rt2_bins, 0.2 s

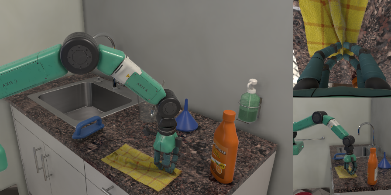R 602 -310 30, 6 2 -100, 95 30 6, 0, tips 19 -7 148, 18 9 148, -18 10 148, -18 -7 148. Camera 8 -855 636, 62 68 -39, 74 -67 1

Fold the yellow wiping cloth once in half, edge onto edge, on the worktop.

0 123 128 141 128 130 124 255 128 129 128 128 127 128 128 126 128 128 129 128
